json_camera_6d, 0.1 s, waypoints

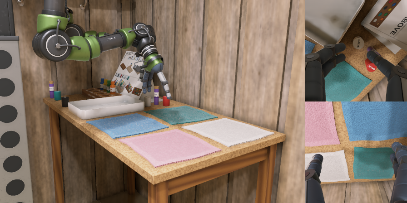R 18 -36 1140, 13 94 32, -58 -19 80, 126, tips 0 -75 146, 12 74 147, -12 74 147. L -29 -117 1490, -17 94 29, 43 -19 88, 40, tips 0 29 145, 12 -28 147, -12 -28 147. Base. Camera 1167, 1 -97 -22
{"right": {"position": [0.018, -0.036, 1.140], "rotation": [-0.806, 0.290, -0.516, -0.576, -0.187, 0.795], "gripper": 0.126, "thumb": [0.000, -0.075, 0.146], "index": [0.012, 0.074, 0.147], "middle": [-0.012, 0.074, 0.147]}, "left": {"position": [-0.029, -0.117, 1.490], "rotation": [-0.888, -0.269, 0.374, 0.430, -0.193, 0.882], "gripper": 0.040, "thumb": [0.000, 0.029, 0.145], "index": [0.012, -0.028, 0.147], "middle": [-0.012, -0.028, 0.147]}, "base": [0.000, 0.000, 0.000]}

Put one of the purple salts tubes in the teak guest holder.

{"right": {"position": [0.017, -0.037, 1.140], "rotation": [-0.806, 0.289, -0.517, -0.576, -0.186, 0.796], "gripper": 0.126, "thumb": [0.000, -0.075, 0.146], "index": [0.012, 0.074, 0.147], "middle": [-0.012, 0.074, 0.147]}, "left": {"position": [0.009, -0.115, 1.520], "rotation": [-0.886, -0.270, 0.378, 0.435, -0.199, 0.878], "gripper": 0.040, "thumb": [0.000, 0.029, 0.145], "index": [0.012, -0.028, 0.147], "middle": [-0.012, -0.028, 0.147]}, "base": [0.000, 0.000, 0.000]}
